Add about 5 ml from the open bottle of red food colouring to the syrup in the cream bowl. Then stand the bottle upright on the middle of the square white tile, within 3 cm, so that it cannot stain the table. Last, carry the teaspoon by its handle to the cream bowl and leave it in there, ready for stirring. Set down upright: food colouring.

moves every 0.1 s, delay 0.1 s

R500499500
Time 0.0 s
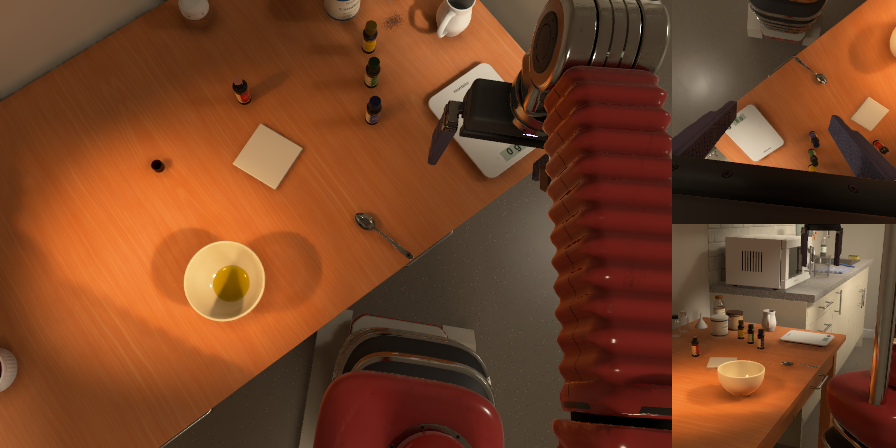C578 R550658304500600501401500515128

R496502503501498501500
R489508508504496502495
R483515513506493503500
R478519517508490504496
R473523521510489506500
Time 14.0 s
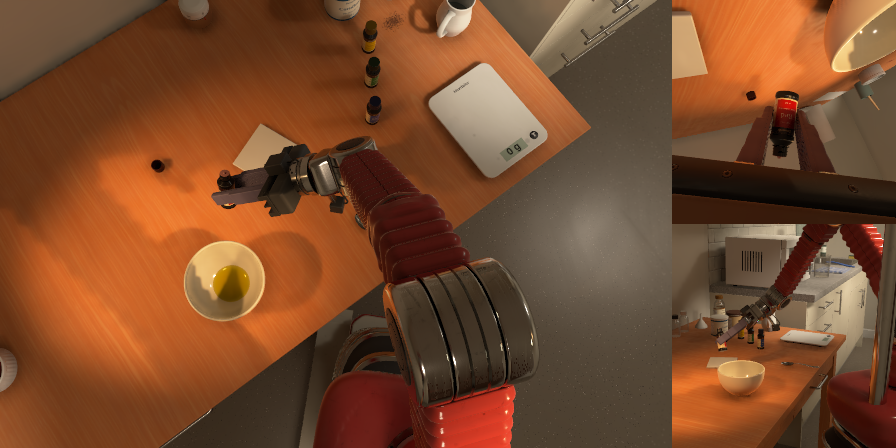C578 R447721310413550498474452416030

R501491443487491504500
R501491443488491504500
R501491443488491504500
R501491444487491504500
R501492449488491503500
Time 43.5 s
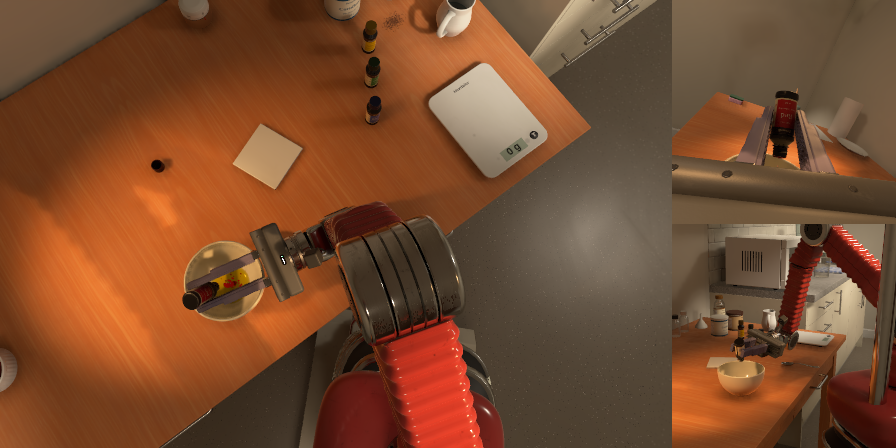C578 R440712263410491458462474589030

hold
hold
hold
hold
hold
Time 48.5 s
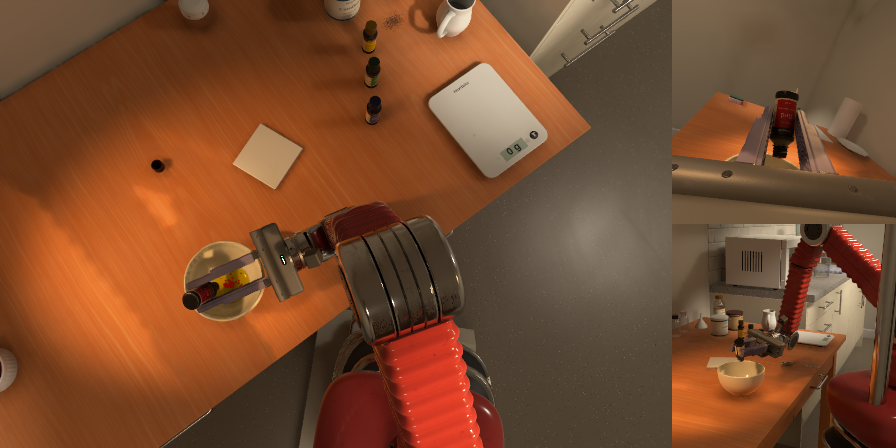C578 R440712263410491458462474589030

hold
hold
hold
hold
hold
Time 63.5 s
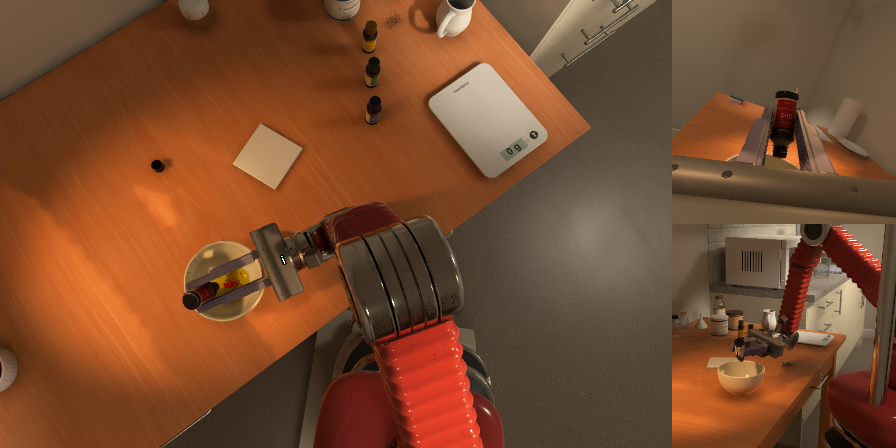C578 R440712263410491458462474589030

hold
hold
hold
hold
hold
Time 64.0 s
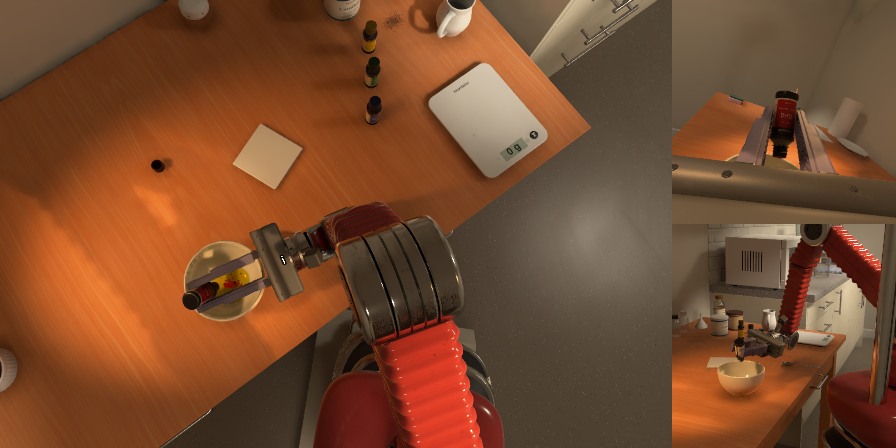C578 R440712263410491458462474589030

hold
hold
hold
hold
hold
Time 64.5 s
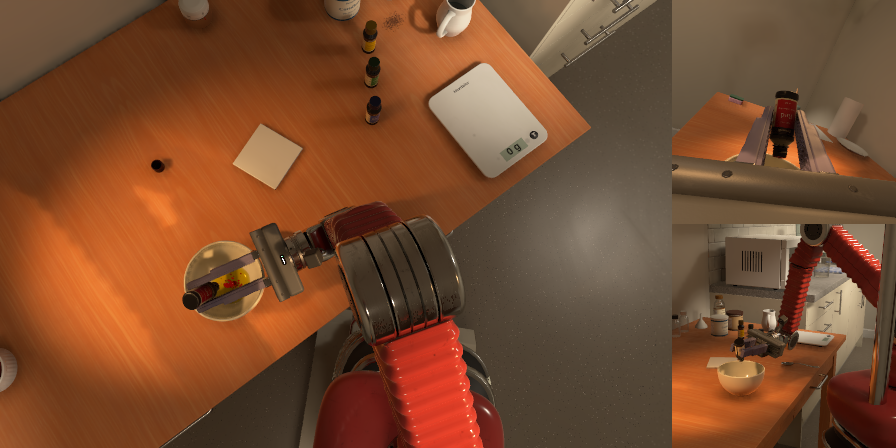C578 R440712263410491458462474589030

hold
hold
hold
hold
hold
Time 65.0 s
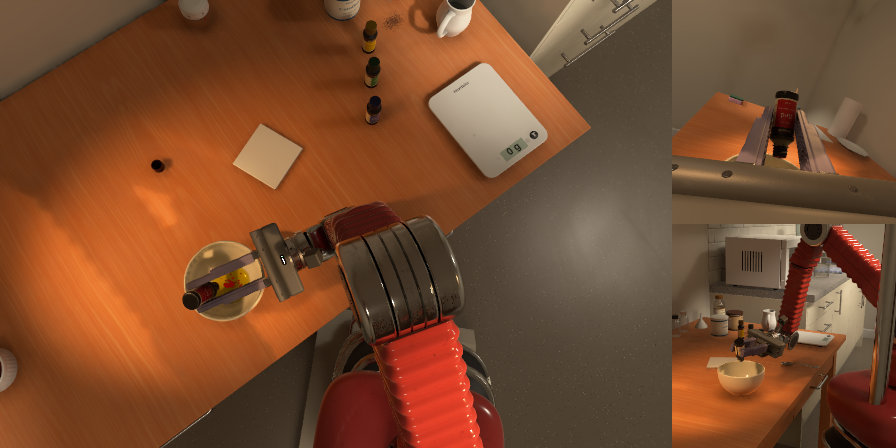C578 R440712263410491458462474589030

R500499497504500501500
R501499494508500502500
R502499491512500503500
R502499490515500504500
R502499489517501504500
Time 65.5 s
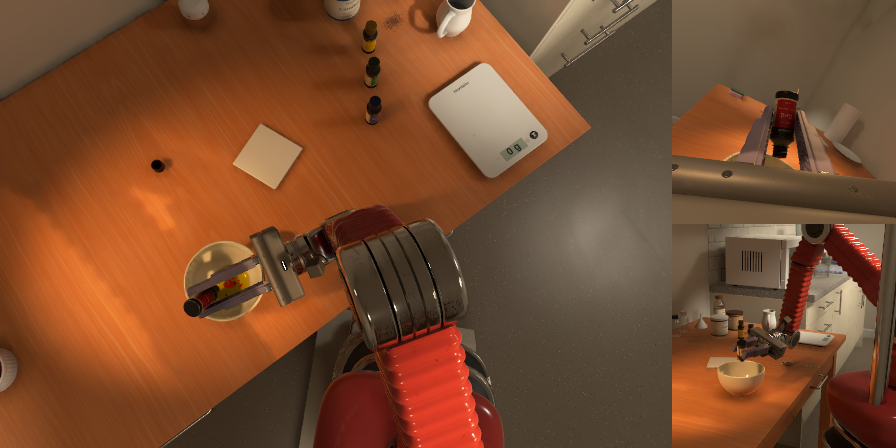C578 R440712260410494457463461584030

R503499488518501504500
R503499488518500504500
R503499489519499505500
R503500491519499505500
R503500492518500505500
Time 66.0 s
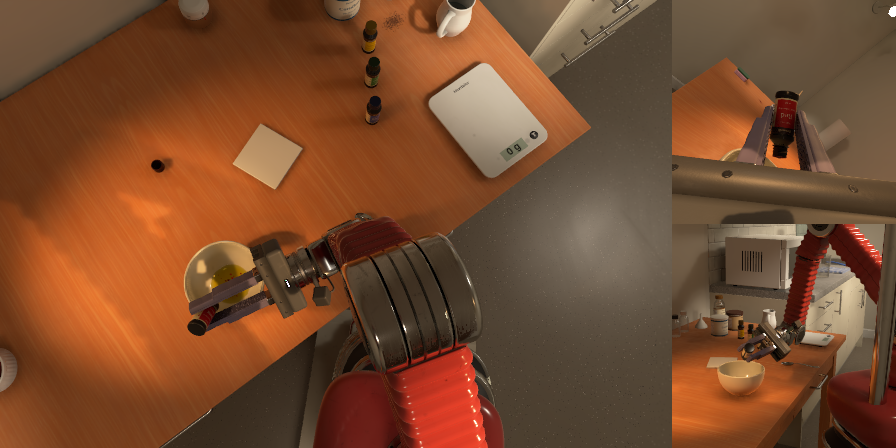C578 R442712254410501457468432566030

R503500493518499504500
R503499493518499504500
R502499495519499504500
R502499496519498505500
R503499498518498505500
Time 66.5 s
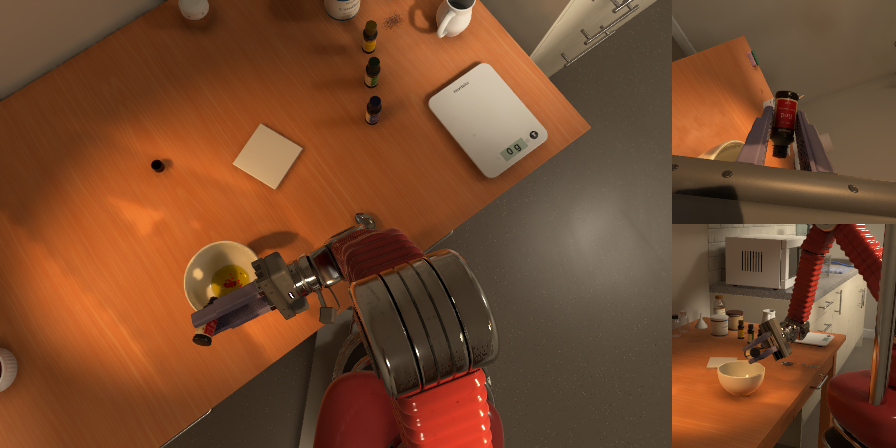C578 R443713251410509458473411537030

R503499501518498505500
R503499503518498504500
R503500504518497504500
R503500504518497505500
R503500505518497505500
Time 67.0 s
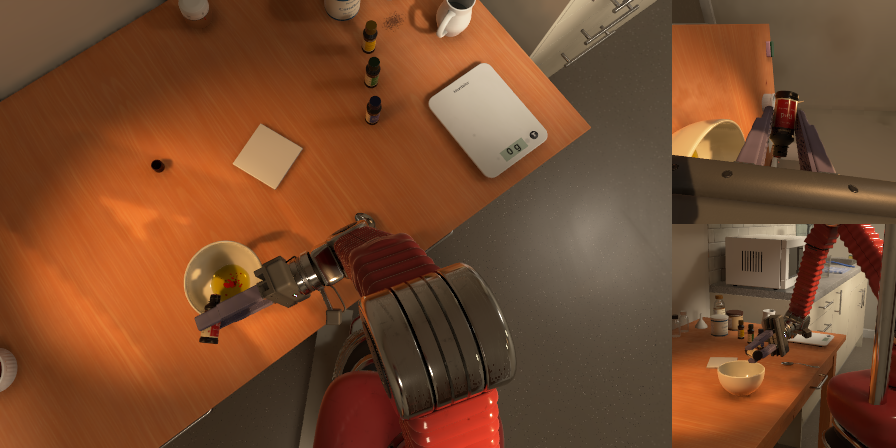C578 R445713252411516457480402504030

R502499506518497504500
R502499506518496504500
R502500506518496504500
R502500507518496505500
R502500507518496505500
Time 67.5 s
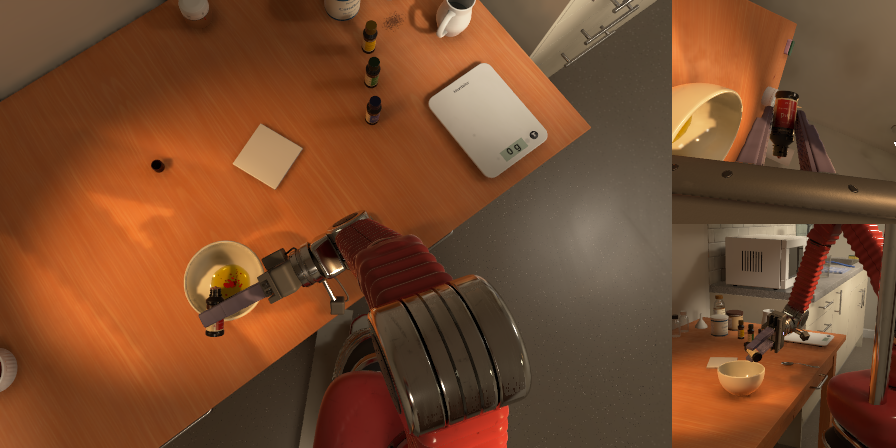C578 R446713256412524458489406469030

R502500508518496504500
R503500512518497503500
R503500519519498502500
R504501529519500500500
R506503537518503499500
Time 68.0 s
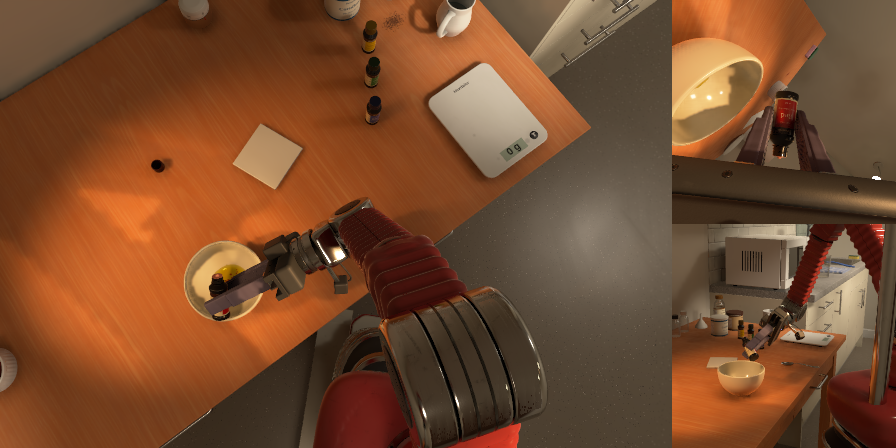C578 R448714263413533463497422438030

R507503545518505498500
R507502551518507497500
R508502554518508497500
R509503555517508497500
R508503555517509496500
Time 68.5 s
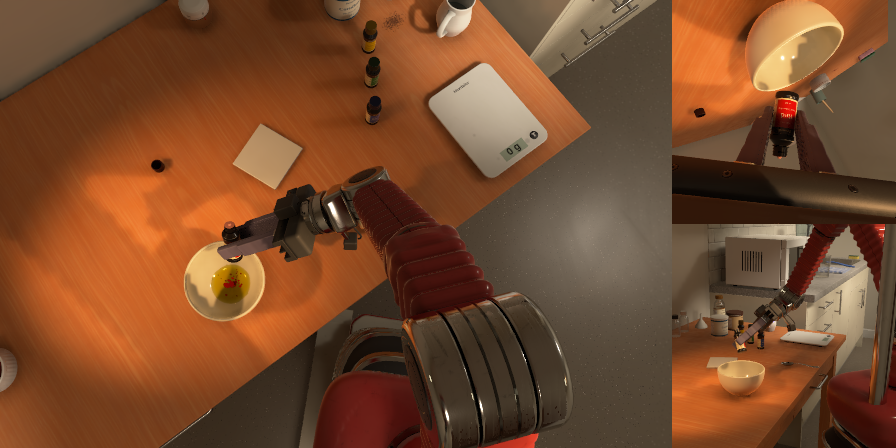C578 R452716290412546485486447417030

R508502555518509496500
R509501555518509497500
R509502556517509497500
R509503555517509497500
R509505554517508497500
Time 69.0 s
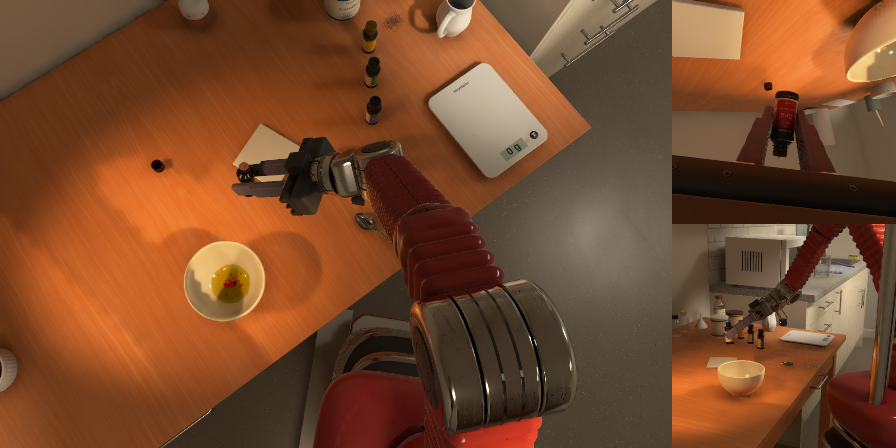C578 R457718320416552514470477407030

R508514548515508497500
R506525539513507497500
R504533526509505498500
R502536515505503499500
R501531506
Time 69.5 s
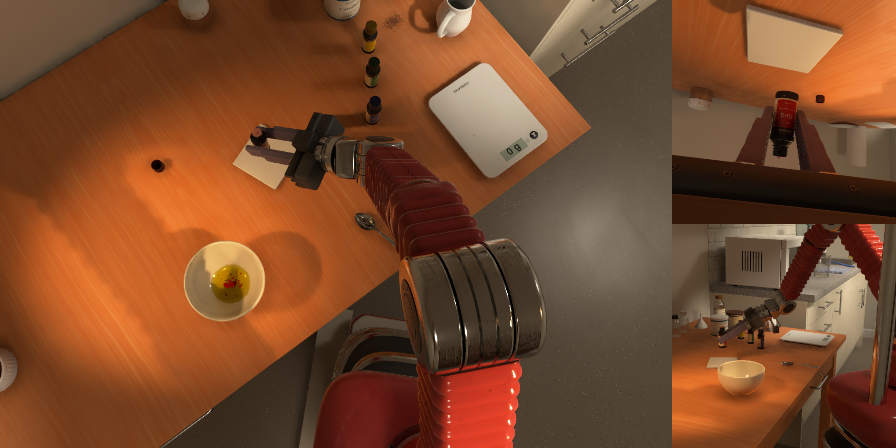C578 R461730341421550534460499408030

R500522501
R500510499
R500502499
hold
hold
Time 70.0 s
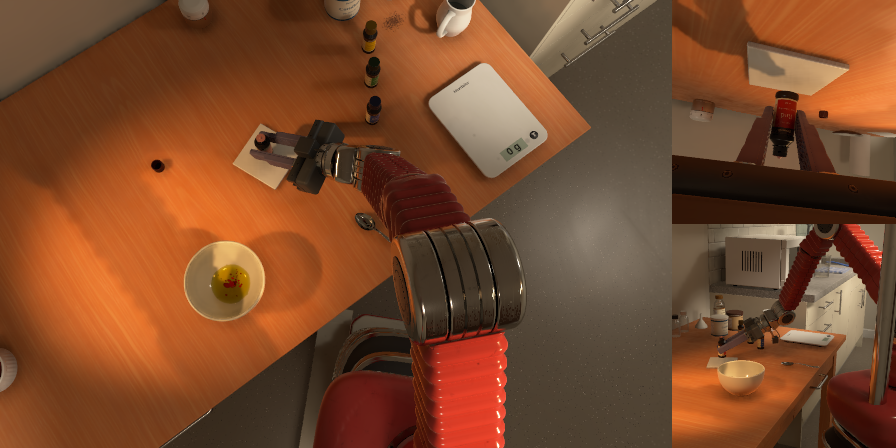C578 R461738342421550535459500409030

R500505499500500501500
R500512499
R500512500
R500508500501500500524
R501504500
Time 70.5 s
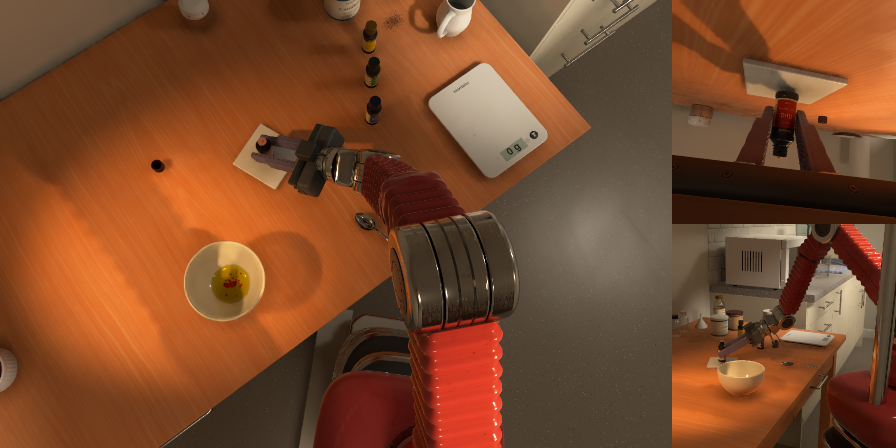C578 R461742342421550535459500409030

hold
hold
hold
hold
hold
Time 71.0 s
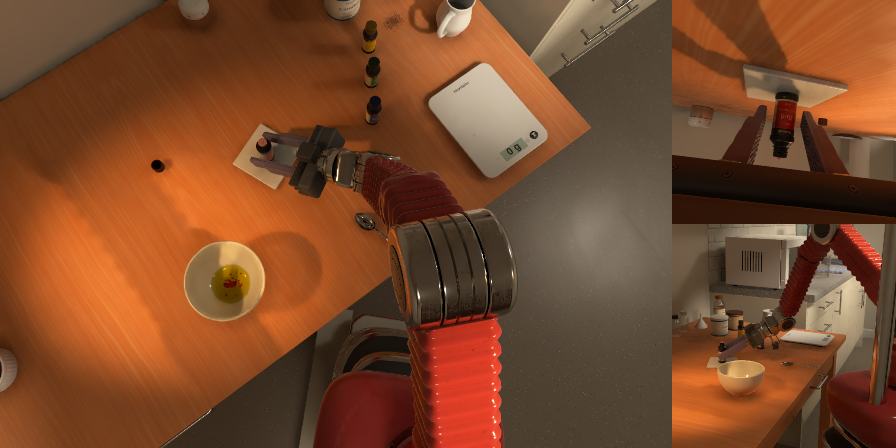C578 R462743342421549536459500409052

hold
hold
hold
R506492497
R514485493
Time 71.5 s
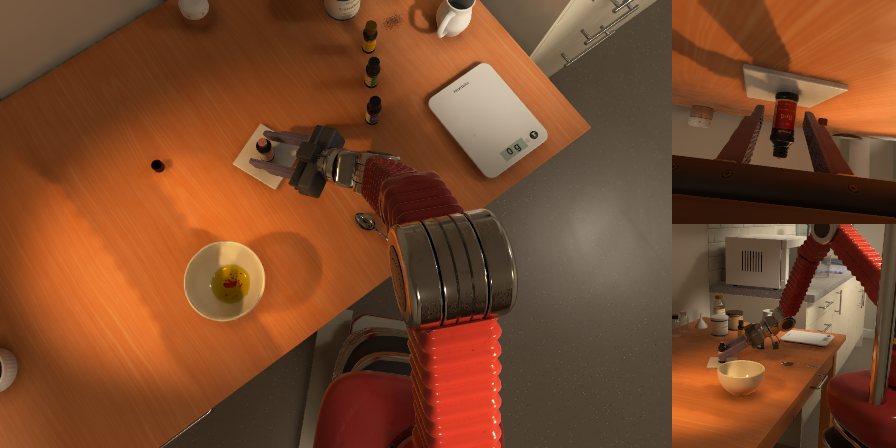C578 R462743341421549536459500409054

R524476489499500500500
R531473485498500498497
R536479480496501493500
R537489476493502488500
R535496474491503485500
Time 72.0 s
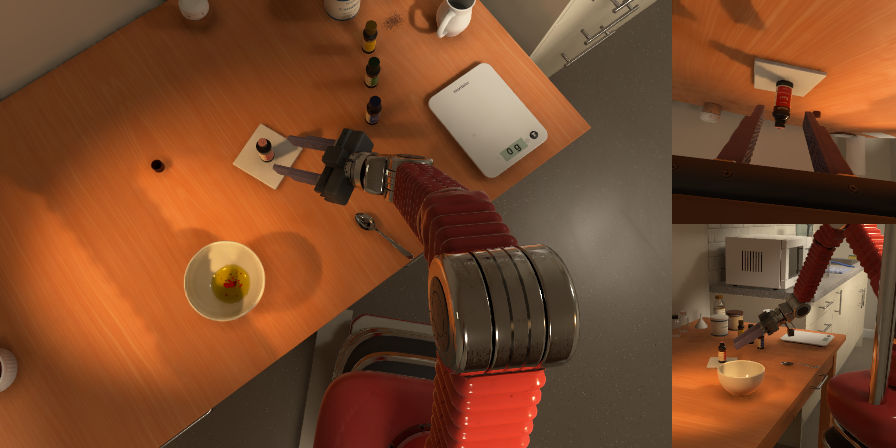C578 R477732333425556535458499409052

R534500474490503483496
R534501474490504483500
R534501475490504483500
R534501475490503483500
R534501475490503482496
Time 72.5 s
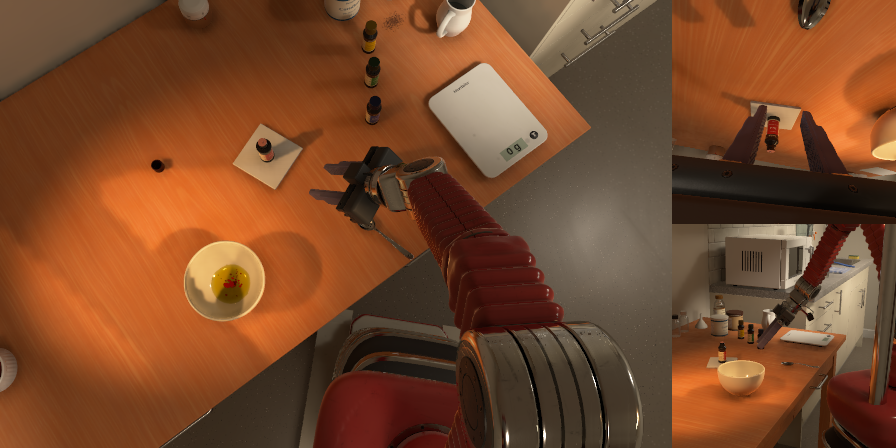C578 R496732319447580527451497413047

R535500474490504482500
R535499474490504483500
R535499475490504483500
R535500475490504483496
R535503474490504483500
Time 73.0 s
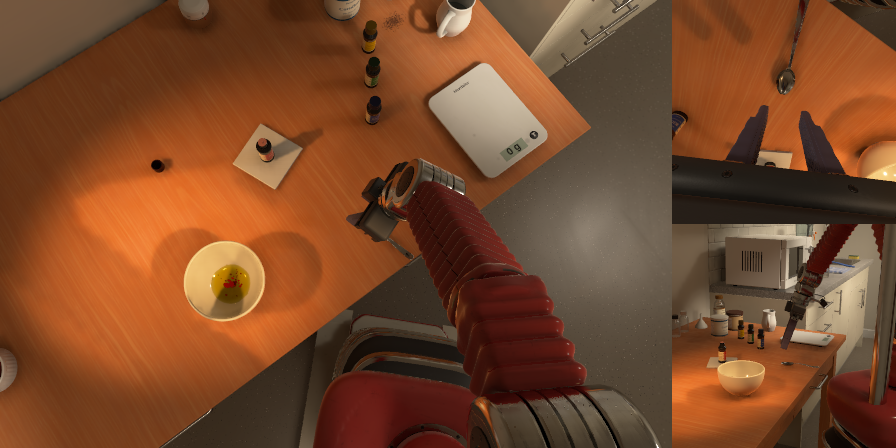C578 R514732306475596514444497417040

R534508475490504483500
R528520480492503486500
R520529485494502490500
R511527491497501494500
R504520496499500497500
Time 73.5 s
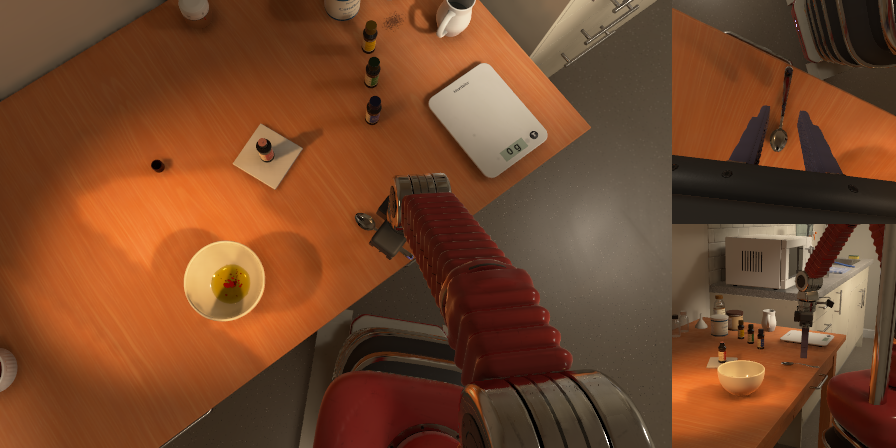C578 R528742295498600501439499421039

R501510499
hold
hold
hold
R499504500500500500493
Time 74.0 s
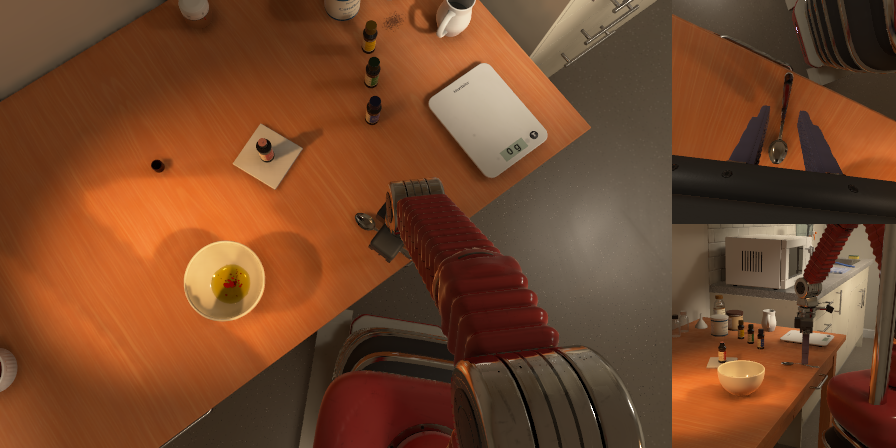C578 R529746294499600500439500421039

R499509500500500500487
R500510500
R500508500500501499500
R500505500
R499501500500500500500
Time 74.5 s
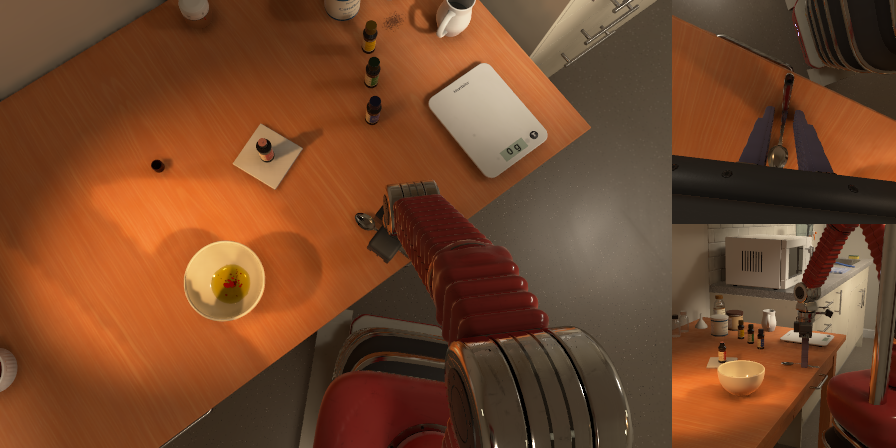C578 R528751295500600500438500421026

hold
hold
hold
hold
R500499499500500500474
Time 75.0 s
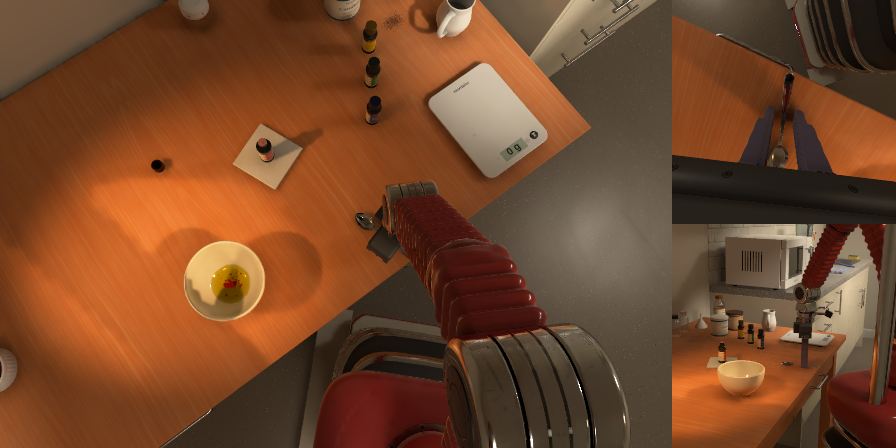C578 R528751295500600500438500421026

hold
R500498500
hold
hold
hold
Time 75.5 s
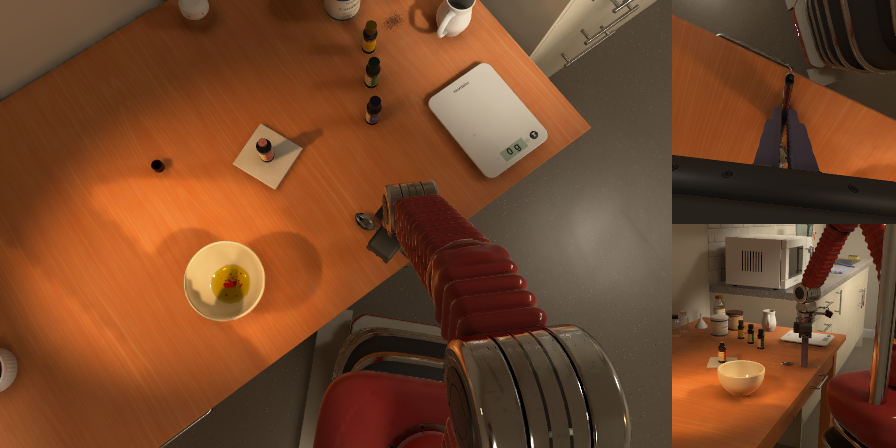C578 R528751295500600500438500421008

hold
hold
hold
hold
R500489500
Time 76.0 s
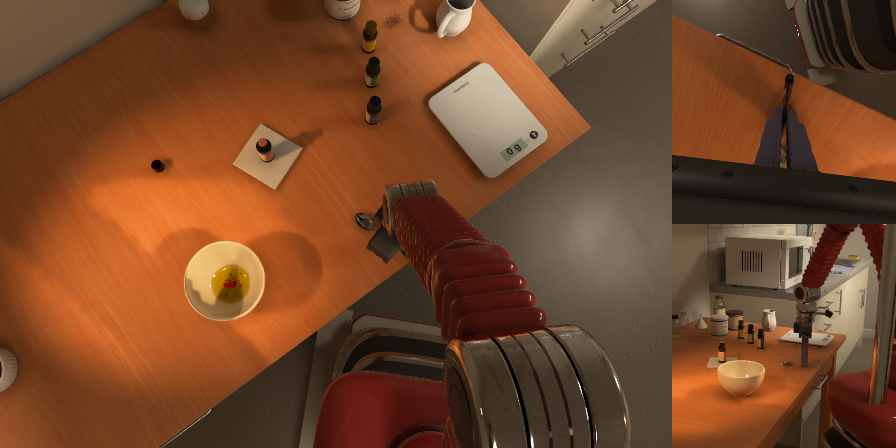C578 R528751295500600500438500421007

R499478500
R496464498499500499500
R491455496498499497500
R482454492497498495500
R472458489496497493500
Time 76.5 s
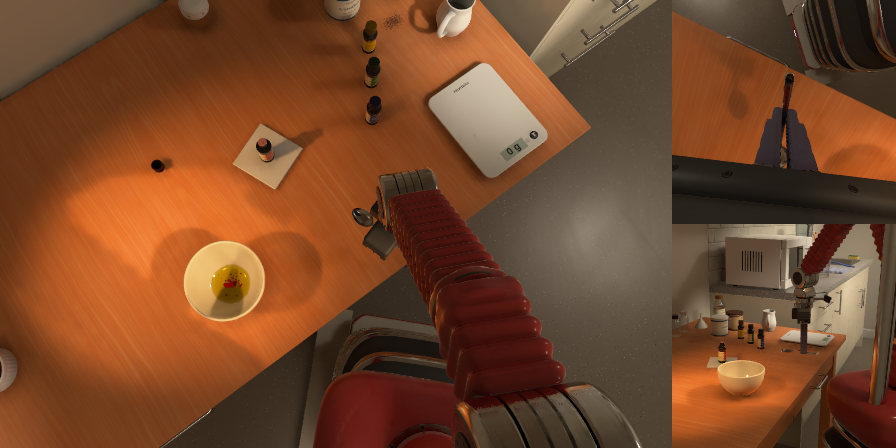C578 R525735293503600499439501421007

R463467485494496490500
R457476483493496489500
R455483482492496488500
R453485482492496488500
R453485481492496488500
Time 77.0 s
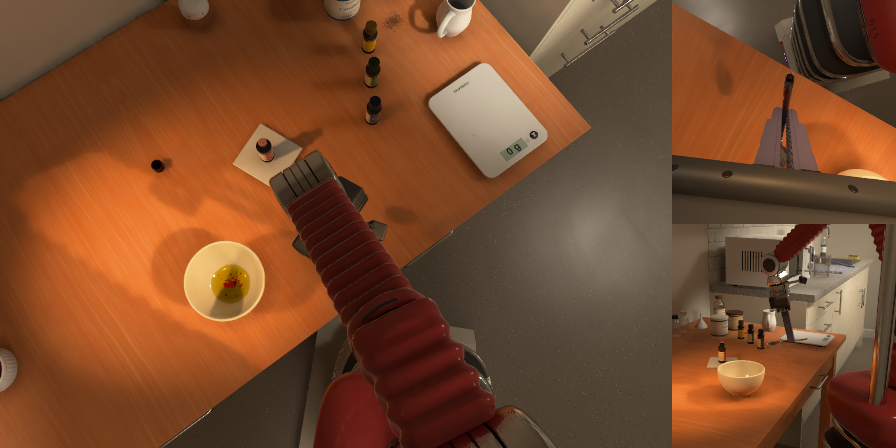C578 R503720285523597488446503416007

R453485481492495489500
R452486482492495489500
R452486482492496488500
R453487481493496488500
R454491482493496489500
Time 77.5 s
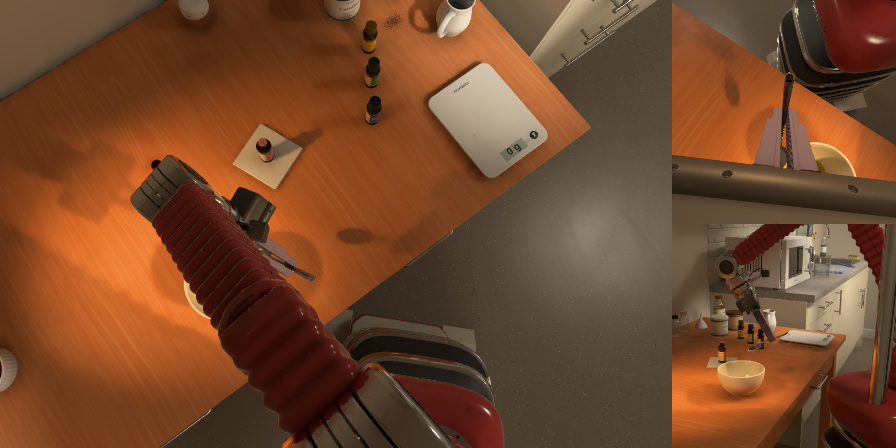C578 R477713275546586478454502411007

R459503484493496490500
R466516487494497491500
R478528492496498494500
R489535496
R496530498500500500500
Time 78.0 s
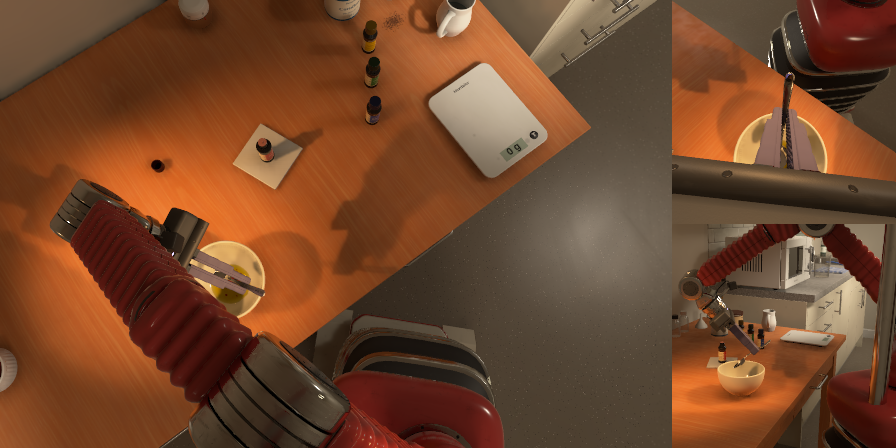C578 R459720269560575473459500409007

R499521500
R500510500
hold
hold
hold
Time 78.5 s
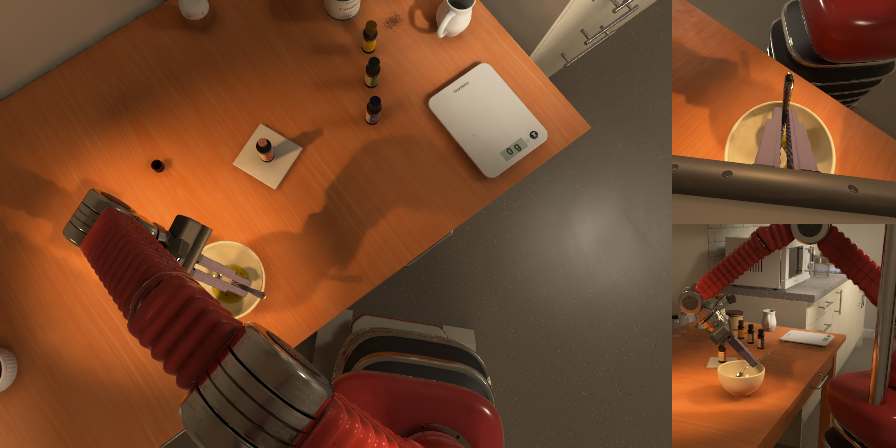C578 R459728268560576474459500409007

R499508500
R498516499499500500500
R499517499
R499513499500500500517
R500506499
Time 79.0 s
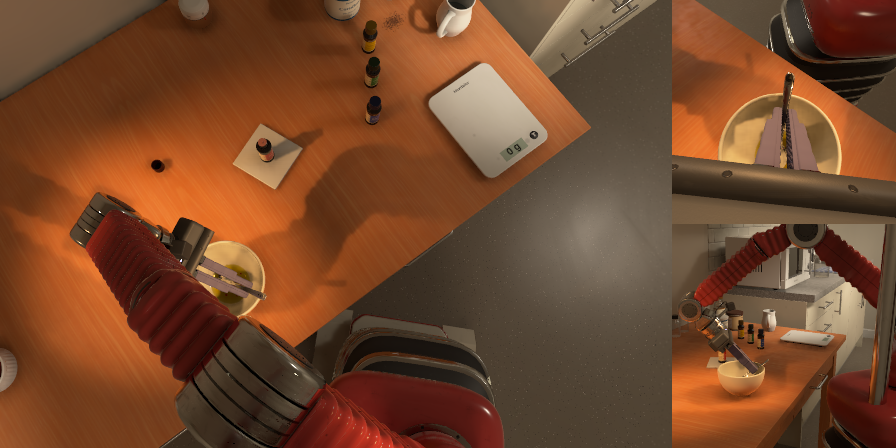C578 R458734268560575473459499409007

hold
R500499500
hold
hold
hold
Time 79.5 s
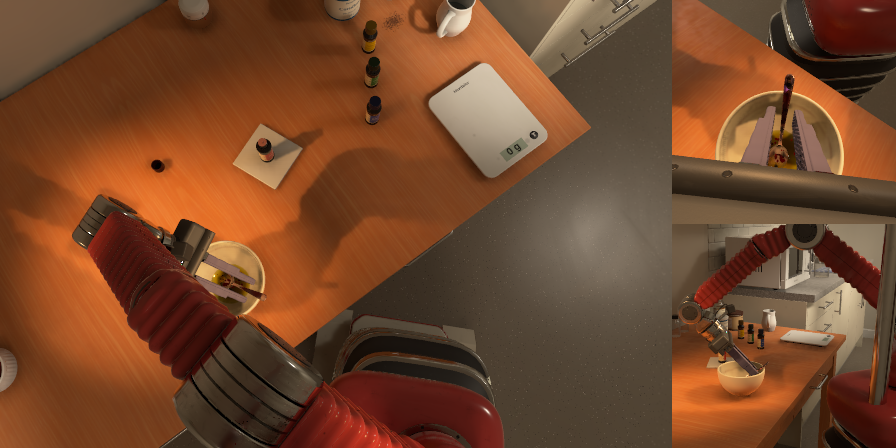C578 R458735268560575473459500409024

hold
hold
hold
hold
hold
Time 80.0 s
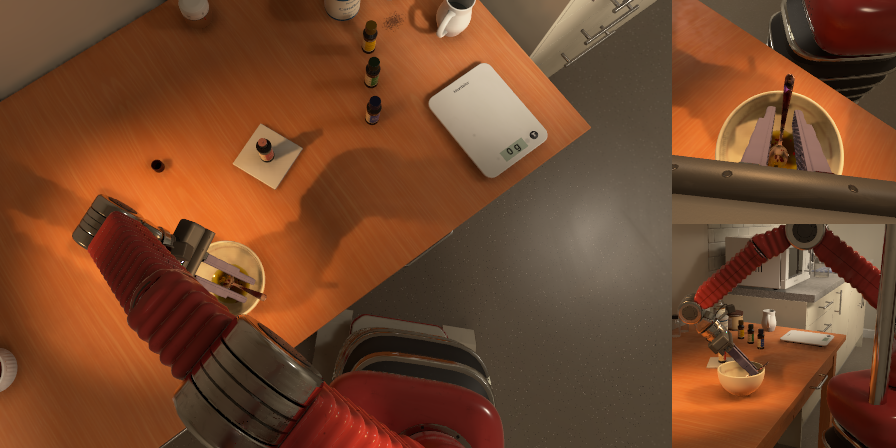C578 R458735268560575473459500409024

hold
R496491502
R491482504500500500509
R487471505
R486463505500500500525
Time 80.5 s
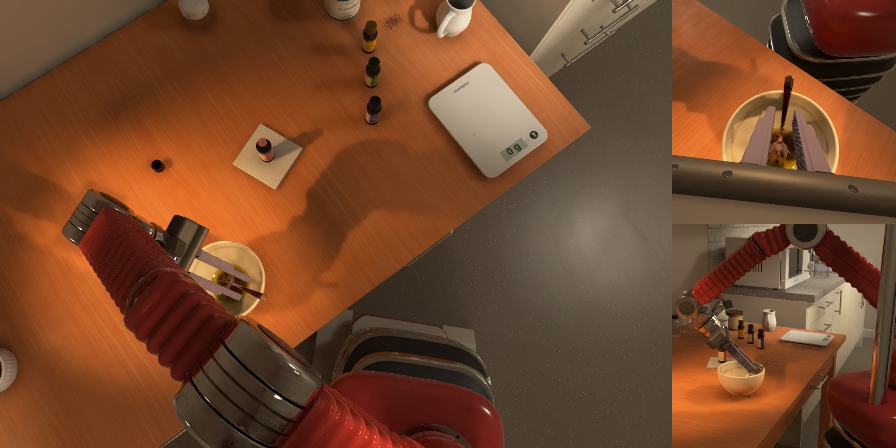C578 R456730269560575473459500409024

R490455504
R495450502500500499528
R497451501
R498456501500500500515
R499466501
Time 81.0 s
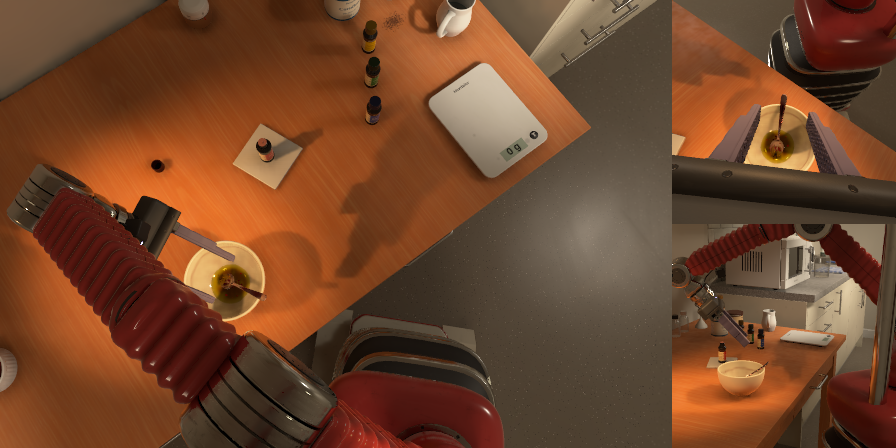C578 R452706271560575473459500409068

R500478500
R500489500
hold
hold
hold
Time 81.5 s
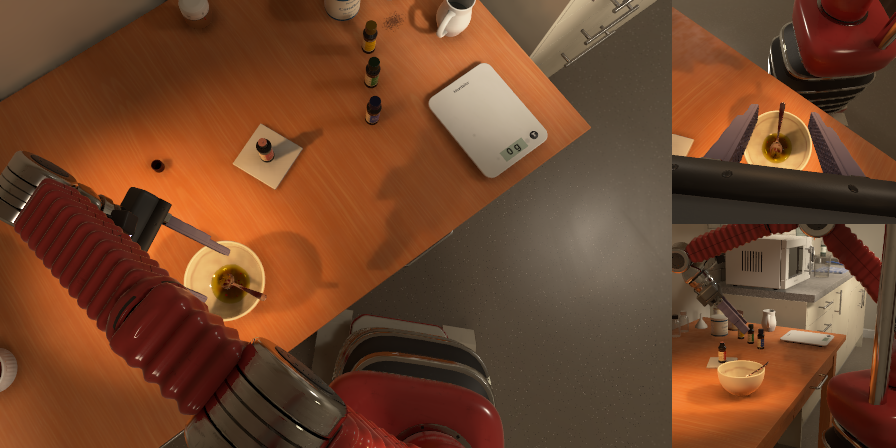C578 R452698271560575473459500409070

hold
hold
hold
hold
hold
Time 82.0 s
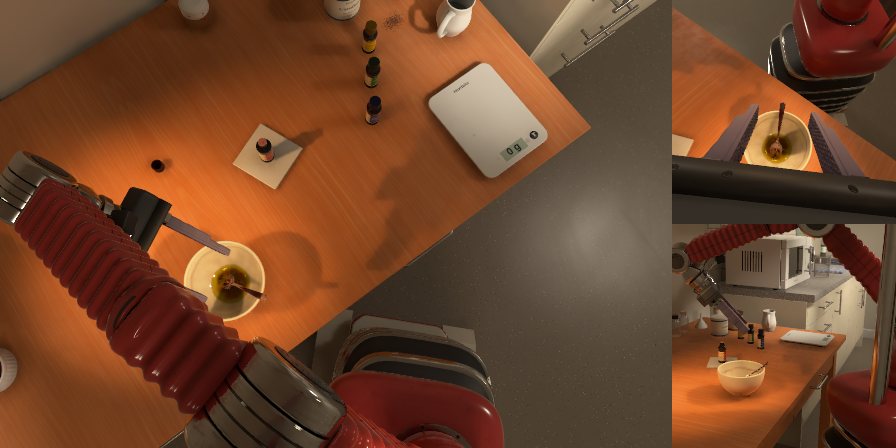C578 R452698271560575473459500409070

hold
hold
hold
hold
hold
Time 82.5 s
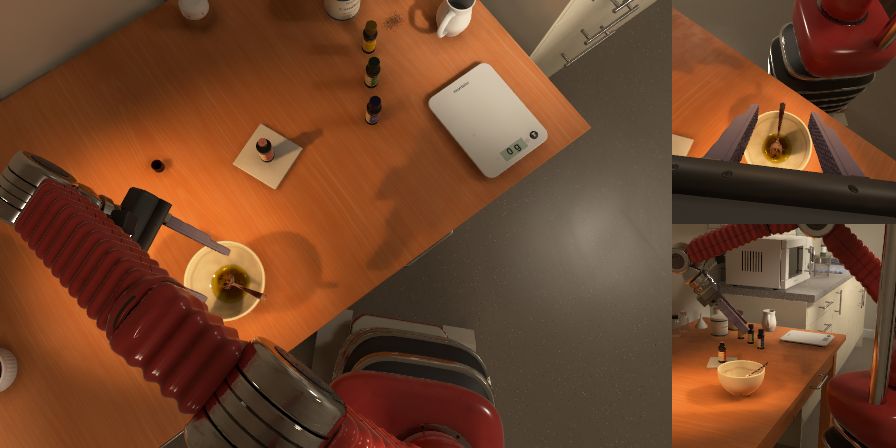C578 R452698271560575473459500409070

hold
hold
hold
hold
hold
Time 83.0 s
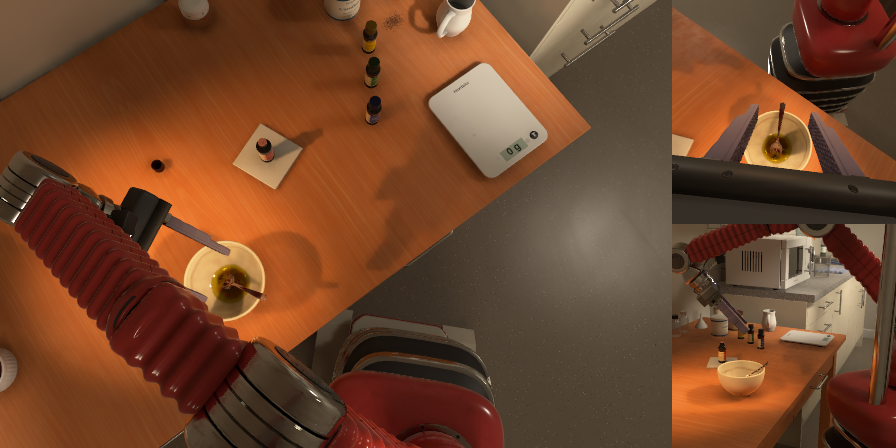C578 R452698271560575473459500409070

done
